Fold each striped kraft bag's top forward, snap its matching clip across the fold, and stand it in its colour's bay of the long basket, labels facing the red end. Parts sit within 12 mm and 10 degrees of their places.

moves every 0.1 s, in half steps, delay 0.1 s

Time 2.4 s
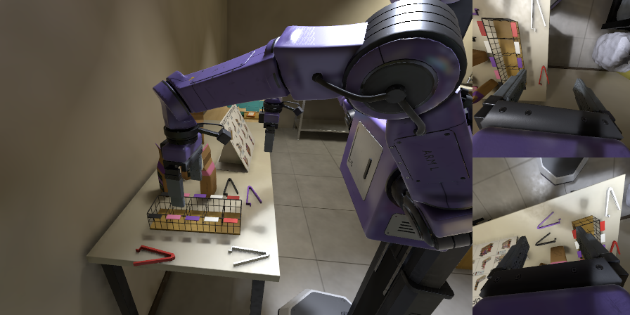C527 R533585438500600500478500402094e595513492 L472578356500600500478500402094e540503311

hold
R496522501500482500500 L504500480500496500500
R488558502500454500484 L513498449500492500500
R480590503500422500500 L519498413500482500500
R475604502500396500500e445568525 L526496384500474500500
R477606501500382500500e446578527 L529498368500464500500
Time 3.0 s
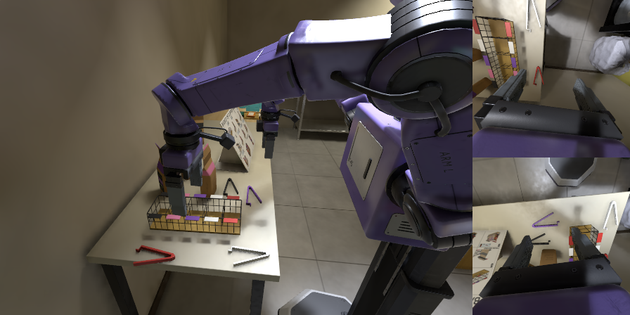C527 R530597439500600500515500401078e588520494 L475577344500600500486500401094e546500304

R478602503501374502500e451580523 L533498360500460500500
R480600504501372502500e458578518 L533500360499458498500
R479598505499372503500e462574513 L533500358499458498500
R482588504500388500500e467566509 L526500377499462498500e549504444
R484570503500414500500 L523504406499472496500e538486494
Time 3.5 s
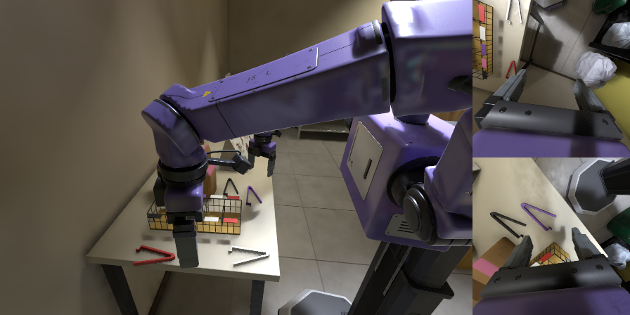C527 R525619439501600500588499453078e578536498 L482577315499600501516501401094e558499288

R488556502501436502500 L517504431499482496500e530458576
R488548502499446503500 L513498443497486499500e523448613
R489548506499450503500 L508492449497486503500e518460597
R489554506498450501500 L511492450499488503500e512478561
R485560501500450500500 L515498444498490501500e510488543
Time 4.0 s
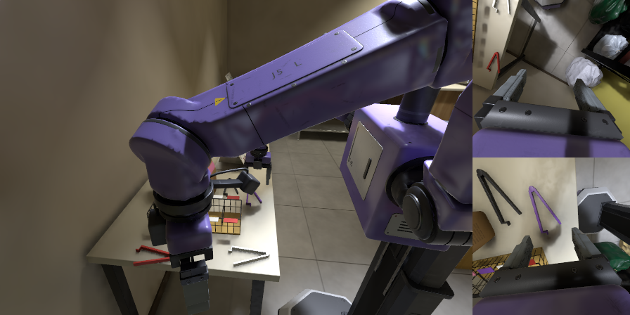C527 R523630440500600500600500494078e575544498 L485577303500600500528500404094e563491303

R489550497500460500500 L513500451500492500500e506492530
R493530498501478502500 L508500472
hold
hold
hold
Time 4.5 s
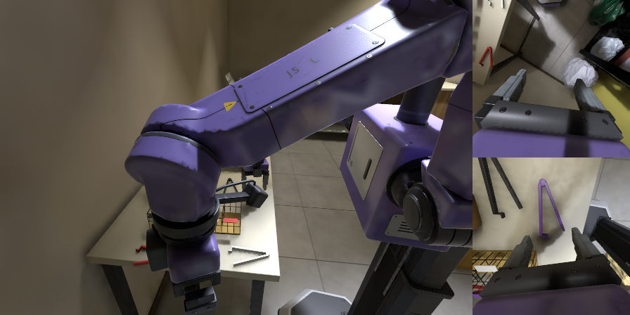C527 R521637440500600500599500512078e573548497 L487577296500600500531501405094e564490307

R499524492
R500548481
R501570478
R501570483
R501562491e482532489
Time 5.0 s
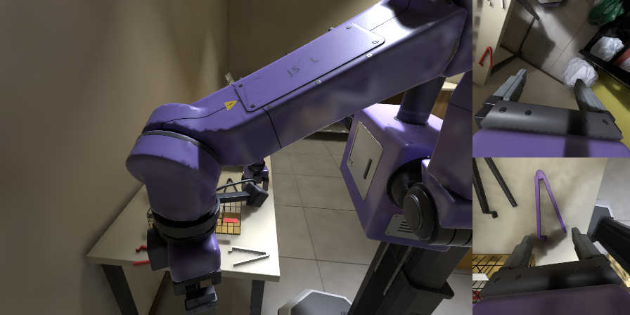C527 R521647437500600500599500512078e568552494 L487577296500600500531500405094e564490307

R503548495e490528495
R501528497
hold
R500504500
hold
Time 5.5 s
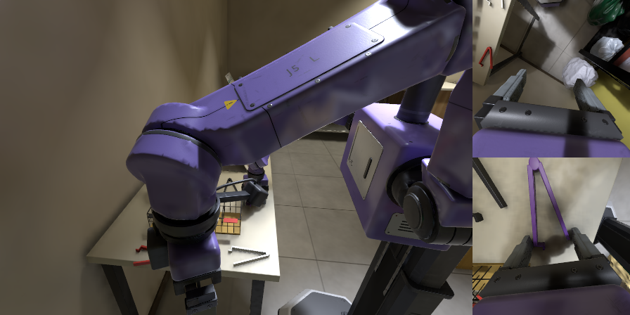C527 R522653436500600500599500512078e566555493 L487577296500600500531500405094e564490307

R500500500500500500460
hold
hold
hold
hold
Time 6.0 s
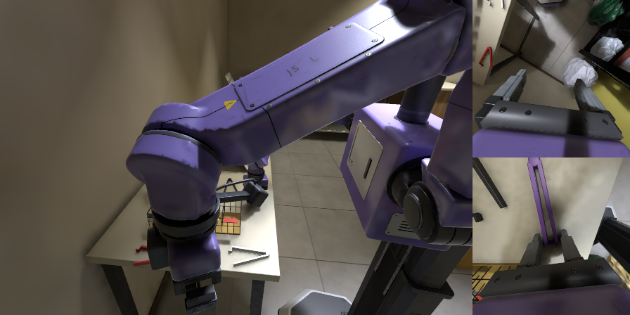C527 R522653436500600500599500512038e566555493 L487577296500600500531500405094e564490307

hold
hold
hold
R500500500500500500497
hold
R500500500500500500497
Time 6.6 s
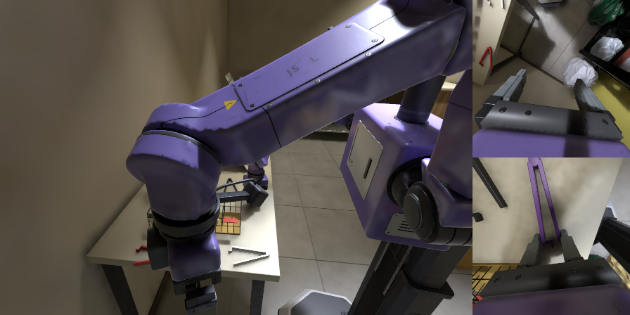C527 R521653436500600500599500512035e566555493 L487577296500600500531500405094e564490307

hold
R500500500500500500497
hold
R500500500500500500497
hold
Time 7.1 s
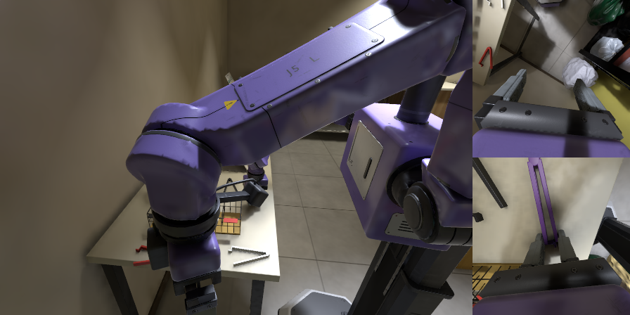C527 R521653436500600500599500512026e566556493 L487577296500600500531500405094e564490307

R500500500500500500497
hold
R500500500500500500497
hold
R500500500500500500497
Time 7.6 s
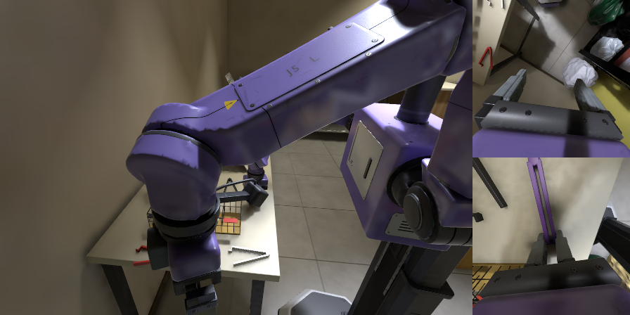C527 R521653436500600500599500512021e566556493 L487577296500600500531500405094e564490307

hold
R499486503
R492454509
R484414516e524460515
R479378524e534446518
R473356528e537440517
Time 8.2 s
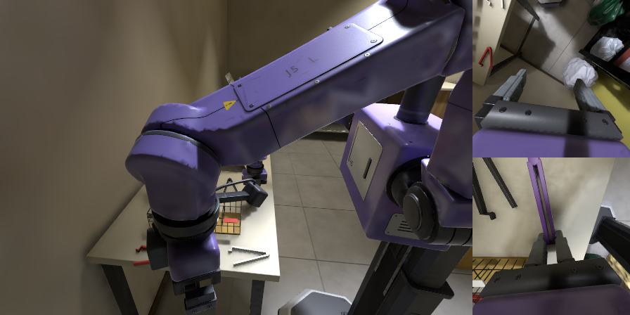C527 R519641439500600500599500512021e570550495 L487577296500600500531500405094e564490307

R472342530502500499500e535432509
R470340529502502499500e531436504
R470338529504502499500e527436497
R470338529e525438494
R470338531e521438489
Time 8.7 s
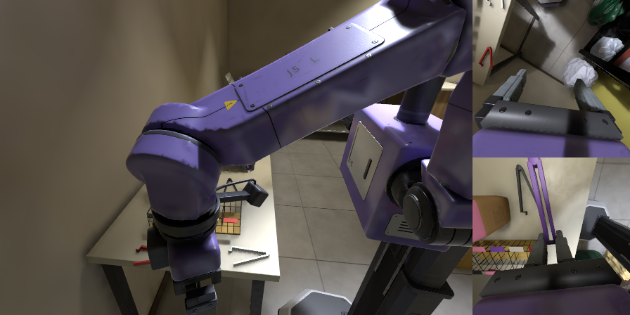C527 R513608445499600501599501511021e577536497 L487577296500600500531500405094e564490307

R472340530502502499500e515440482
R472342530e511440477
R473354526e506446475
R478380522e502456474
R484414516e499468479
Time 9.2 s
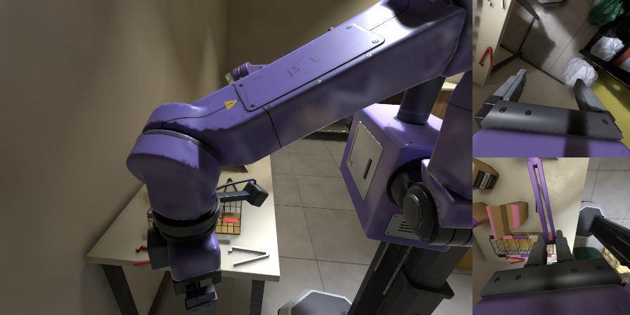C527 R507576451499600502599501510021e580525493 L487577296500600500531500405094e564490307

R492454509e498482488
hold
hold
R498500501
hold
hold
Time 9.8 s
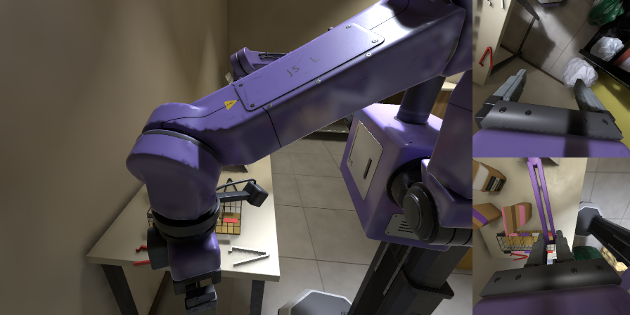C527 R506570452500600502599500510021e579522491 L487577296500600500531500405094e564490307

B500500499
B500500493
B500500485
B500500474
R503500503 B500500465
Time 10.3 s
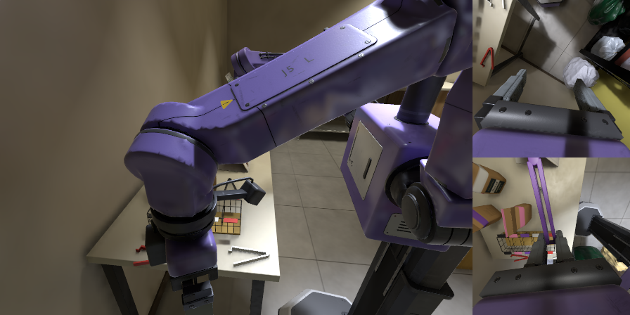C527 R508570455500600502600500507021e584522493 L485577300500600500529500404094e562490309

L500500504 B500500455
R503500503 B500500448
B500500440
R501500502 B500500434
L501498502 B500500427
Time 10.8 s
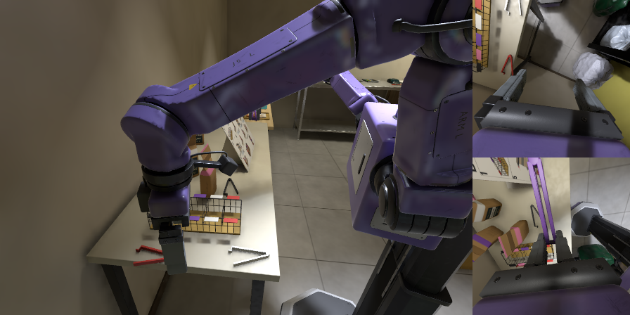C527 R524570473500600502599500490021e607522497 L474577325500600500511500401094e550490320

L501498502500502500500 B500500423
R504500502 B500500418
B500500416
L501500502 B500500413
B500500413
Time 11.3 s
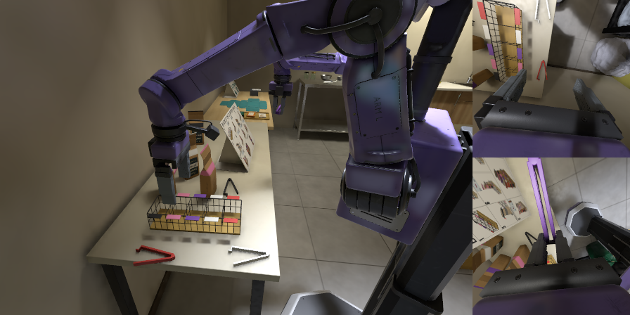C527 R556570495501600502593500462021e643522495 L465577367500600500482500402094e537490342

B500500412
B500500414
B500500416
B500500420
B500500425
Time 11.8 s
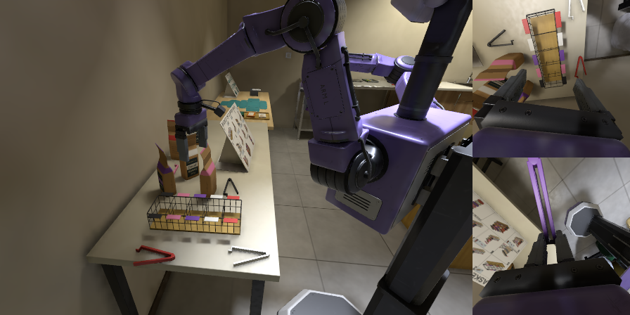C527 R595570508501600502577500436021e678522482 L470577413500600500454500411094e531490367

R498498499 B500500430
L499500497 B500500437
B500500444
B500500452
R498500500 L499500498 B500500460
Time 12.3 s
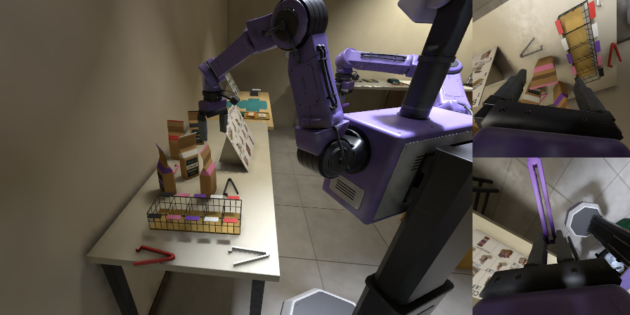C527 R626570510502600501561500420021e699522466 L483577446500600500435500424094e532490386

B500500469
L498500498 B500500479
R496500499 L496500497 B500500488
L496500497500498500500 B503500496
B512500500
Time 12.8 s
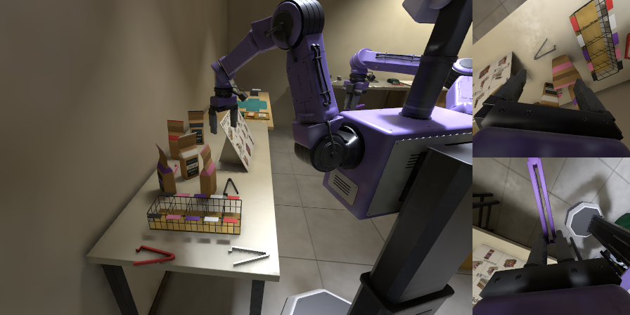C527 R637570509502600501553500416021e705522461 L489577456500600500428500430094e533490392

B524500501
B537500501
B548500500
B558500500
B564500500
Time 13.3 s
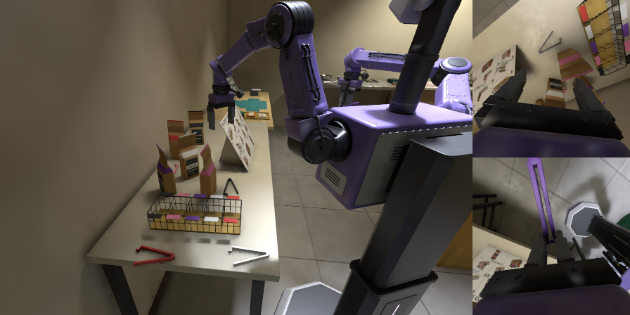C527 R633570524502600502554500416021e700522480 L485577472500600501429500429094e528490411

B568500500
B568500500
B565500500
B560500500
B552500500
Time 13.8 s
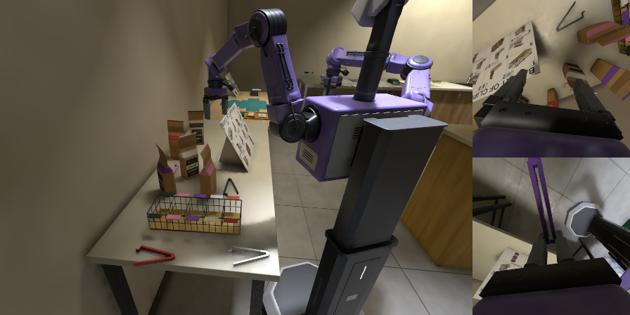C527 R625570558502600501554500416021e692522512 L477577505500600500429500429094e520490443

B542500500
B530500500
B517500500
B506500501
B500500506
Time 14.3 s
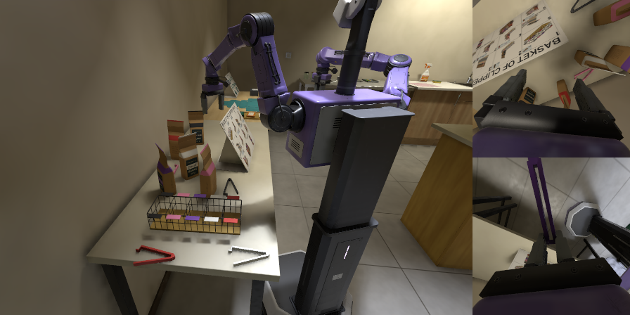C527 R621570575502600501554500416021e689522526 L473578522500600500429500429094e517490457

B499500513
B499500521
R495500503 L496502501 B500500527
B500500534
L498500498 B500500541
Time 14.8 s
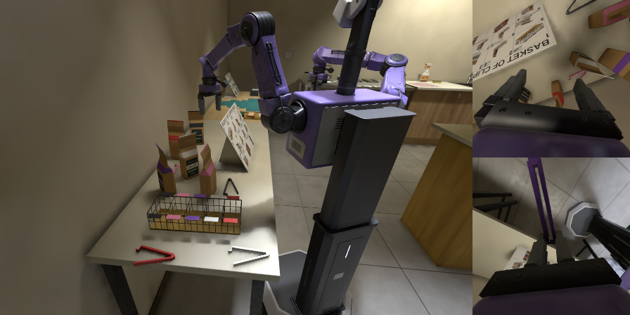C527 R612570574502600501559500419021e682522532 L468577513500600500434500425094e516490450

B500500548
R499498496 B500500553
L499500498 B500500559
B500500564
B500500569
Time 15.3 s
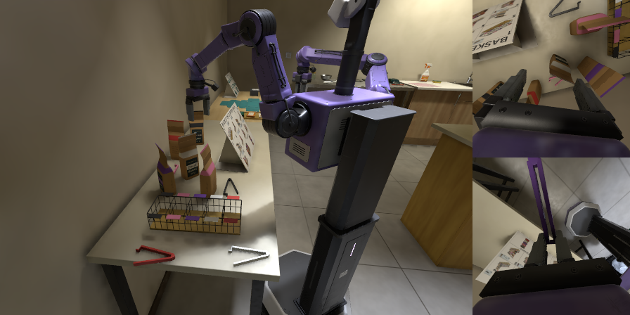C527 R587570574501600502573500431021e662522546 L457577487500600500448500414094e515490433

R498500499 L499500497 B500500573
B500500577
B500500581
B500500584
B500500587
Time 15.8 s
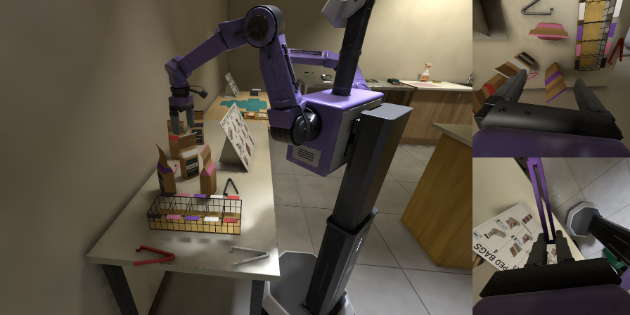C527 R552570565501600502588500453021e631522558 L449577446500600500473500404094e520490410

B500500588
B500500590
B500500591
B500500591
B500500590
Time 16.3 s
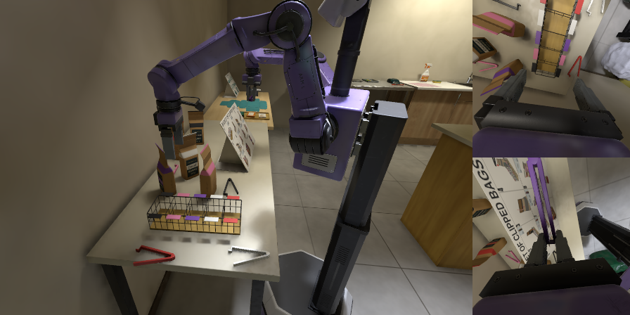C527 R515570543500600502599500483021e592522561 L455577398500600500505500400094e534490386

L502500499 B500500590
B500500589
B500500586
B500500583
B500500580
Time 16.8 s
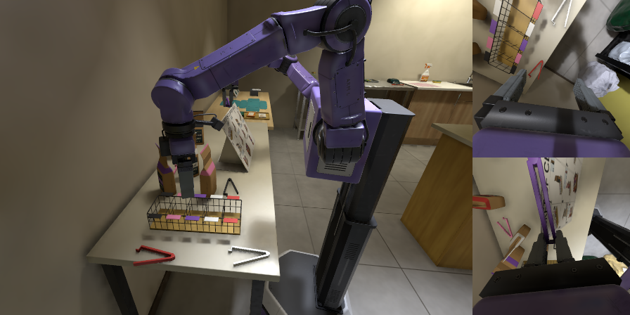C527 R487570512500600502599500514021e555522553 L474577355500600500535500406094e553490367

B500500577
B500500573
B500500568
B500500563
L500498502 B500500557
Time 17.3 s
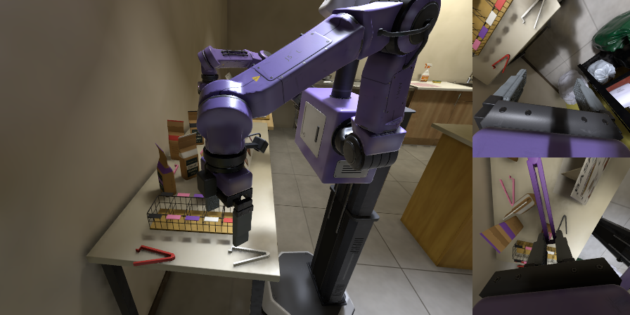C527 R472570479499600502592500539021e528522537 L501577325500600500558500419094e573490358

B500500551
L498498502 B500500545
B500500539
R500500502 L498500502 B500500533
B500500526
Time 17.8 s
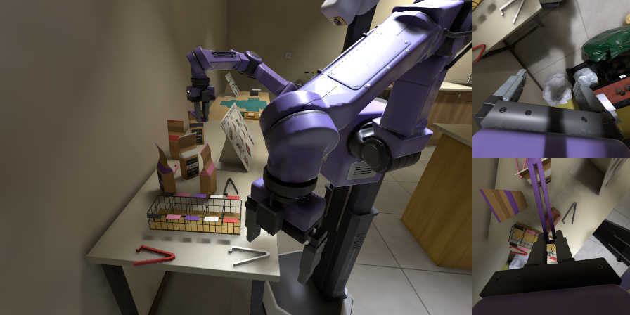C527 R467570457499600502584500554021e514522525 L521577310500600500571500429094e586490354

R499500504 B500500518
B500500511
R501500504 L497500504
hold
hold
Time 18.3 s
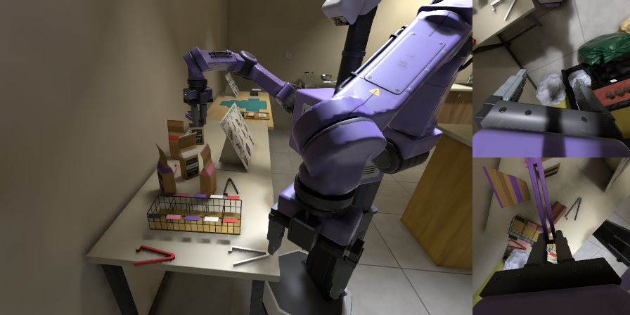C527 R466570451499600502581500558021e511522522 L527577307500600500574500433094e589490354

hold
hold
R496504501
R474528507
R446558516502502500500
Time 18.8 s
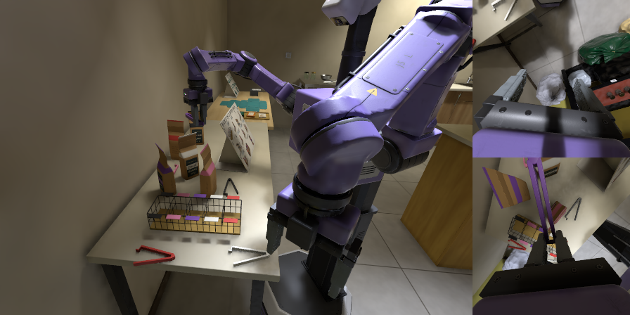C527 R465571452498600502581500558021e510523522 L526577307500600500574500433094e588490354

R416588522504502503500
R401600526504502503500
R409592525e467552481
R431572519502502502500e474544485
R461542513
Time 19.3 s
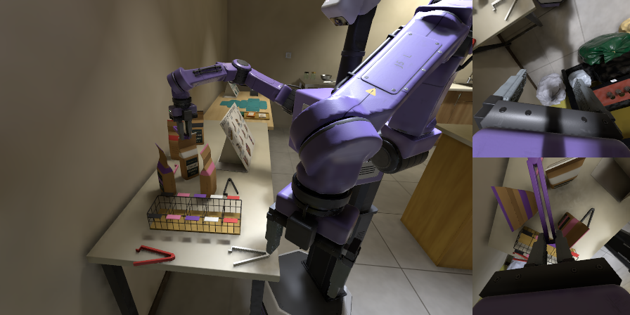C527 R448589457498600504582499557021e504532518 L526577307500600500574500433094e588490354

R483518505
hold
hold
hold
R478512477502498502490
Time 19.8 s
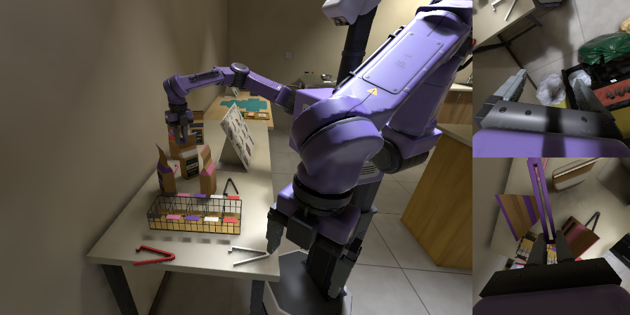C527 R445592457497600504583500556021e503534518 L526577307500600500574500433094e588490354

R458524455505496505490
R448528445505494505490
R449524449
R462514464
R474510479
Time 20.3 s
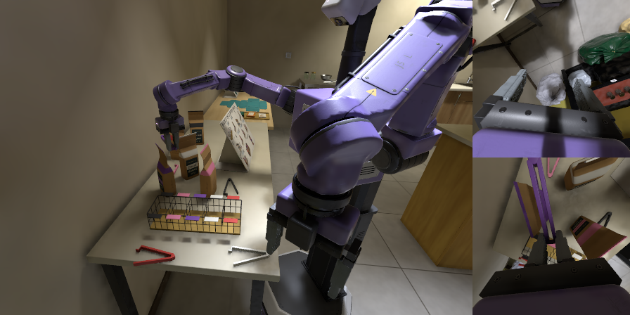C527 R436596448496600506581500559020e498536504 L526577306500600500574500433094e588490354

R482508488
R485512491
R486516489502500500500
R487520491
R491524494
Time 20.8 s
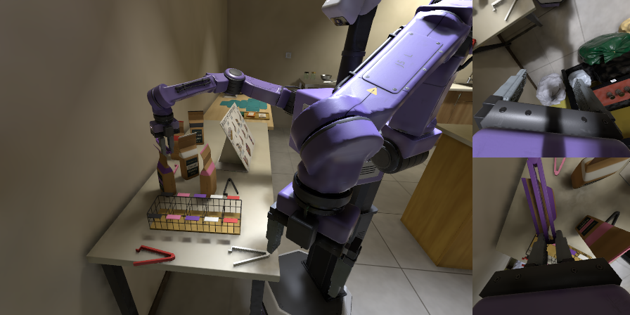C527 R433599445495600507581500559020e497539499 L526577307500600500574500433094e588490354

R496524497
R500520500
R502516500
R502512500
R500512500e499512506
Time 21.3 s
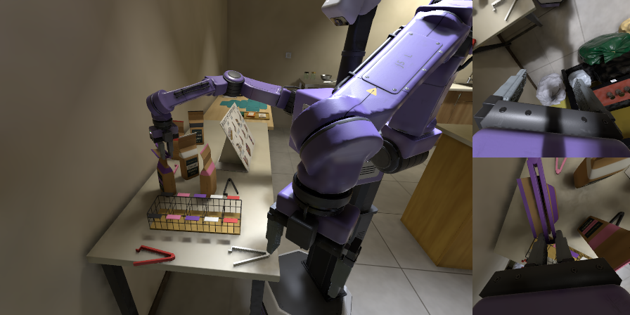C527 R432603445495600507581500559020e497540498 L526577307500600500574500433094e588490354

R500514500
R500522500
R498530502496500497500
R496534501495500495500
R498532502493500495500
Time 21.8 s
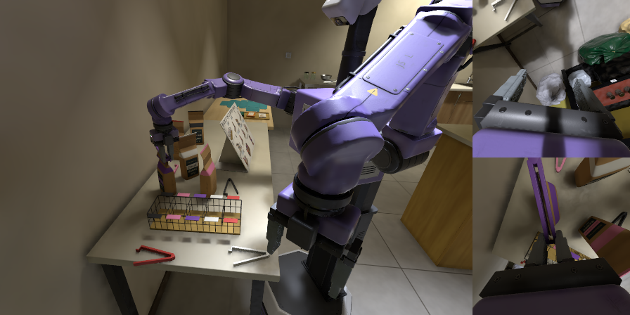C527 R432607445496600506581500559020e496543499 L526577307500600500574500433094e588490354

R500530500491500494500
R500520500
R500510500
hold
hold
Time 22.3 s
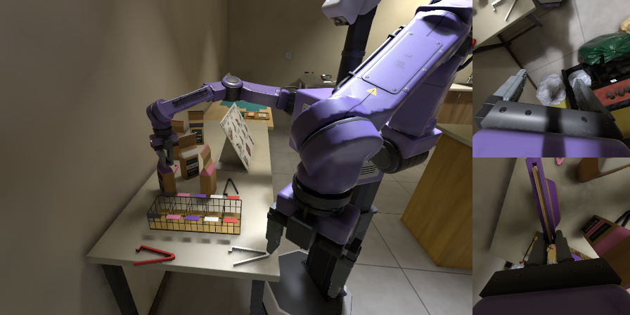C527 R432611445498600502581500559020e495546499 L526577307500600500574500433094e588490354

R500500500
hold
R500500500500500500510
R500500500500500500503
R494504511498500500500
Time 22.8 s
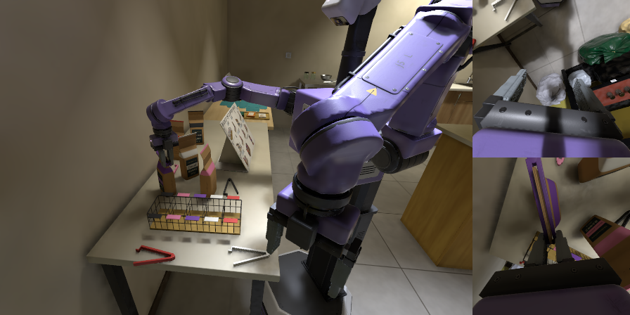C527 R432612445498600502581500559023e495546499 L526577307500600500574500433094e588490354

R482510529496502497500
R478512539494502497500
hold
R493504513
hold
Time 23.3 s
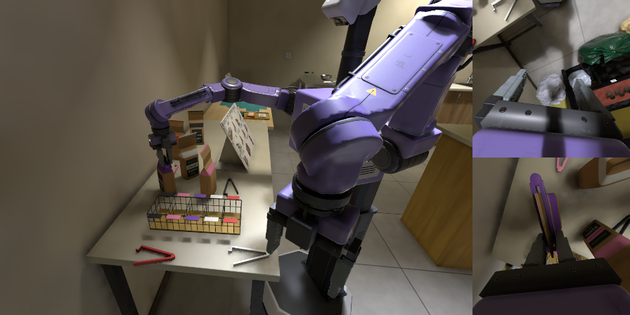C527 R429613450500600499581501558023e495547501 L526577307500600500574500433094e588490354

hold
hold
R500500500500500500492
hold
hold
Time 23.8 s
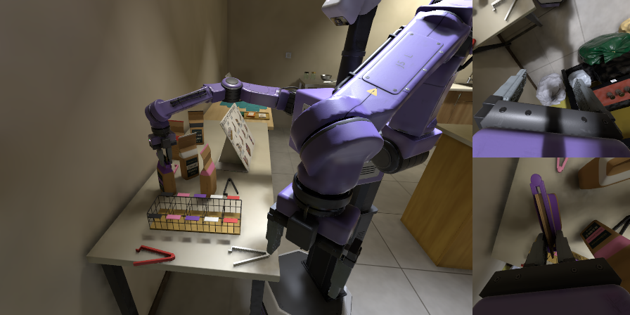C527 R429613450500600499581501558020e495547501 L526577307500600500574500433094e588490354

hold
R500498500
R500492500502500500495
R500486500
R502484498
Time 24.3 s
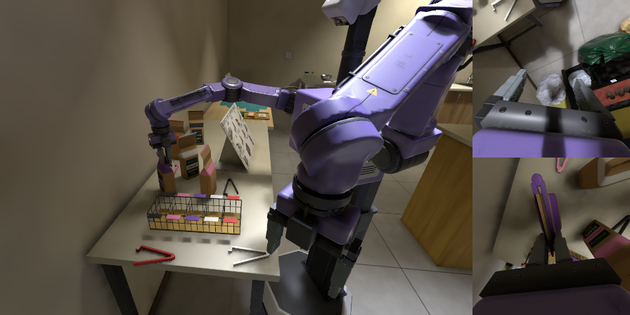C527 R429612450500600500581500558016e495547501 L526577307500600500574500433094e588490354

R502486498
hold
hold
R500498500500500500496
R500498500500500500490
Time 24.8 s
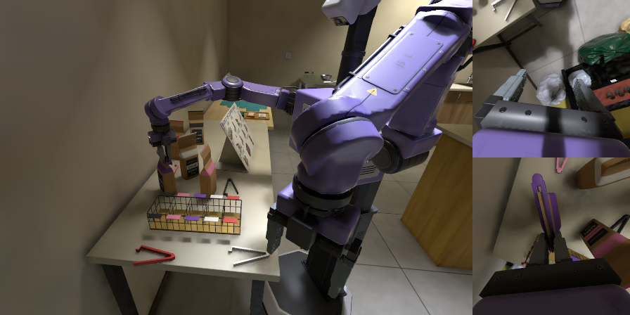C527 R429610450500600500581500558016e496546501 L526577307500600500574500433094e588490354

hold
hold
R500500500
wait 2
R500500500500500500510
R500500500500500500508
hold
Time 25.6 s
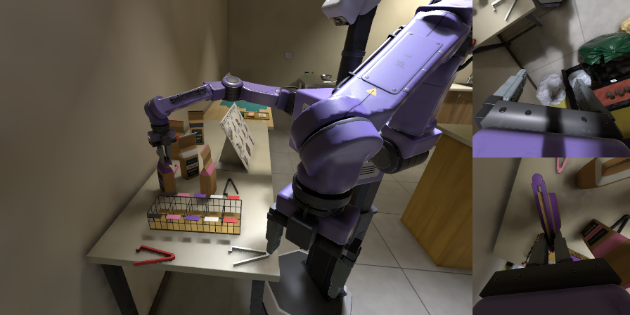C527 R429610450500600500581500558024e496546501 L526577307500600500574500433094e588490354

hold
R499498504
R491492513
R483486525
R477486534
R477492534
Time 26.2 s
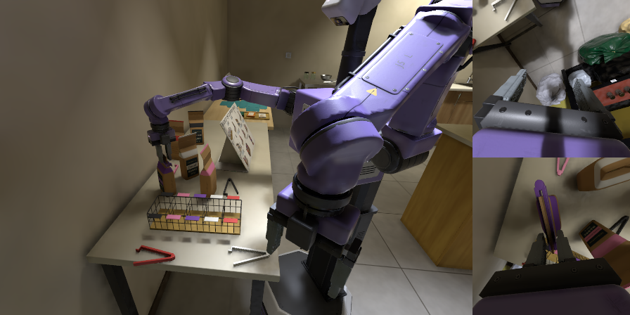C527 R427609452500600500581500558024e496545501 L526577307500600500574500433094e588490354

R483498525
hold
hold
hold
R502500500500500500476
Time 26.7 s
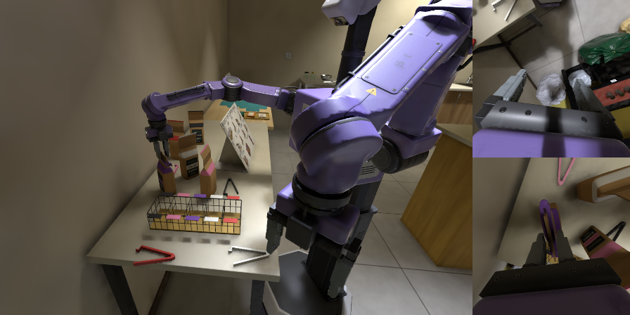C527 R425608456500600500581500558024e495546501 L526577307500600500574500433094e588490354

hold
hold
R500500500
hold
hold
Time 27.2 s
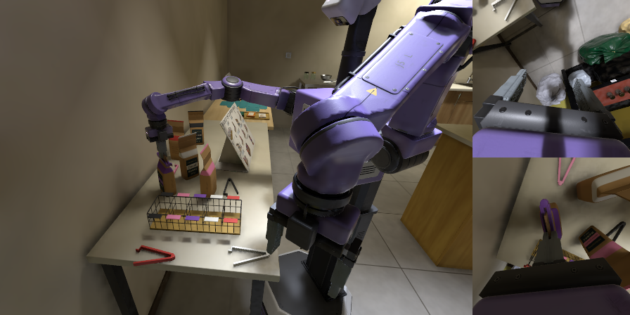C527 R425608456500600500581500558002e496546501 L526577307500600500574500433094e588490354

hold
hold
hold
hold
hold
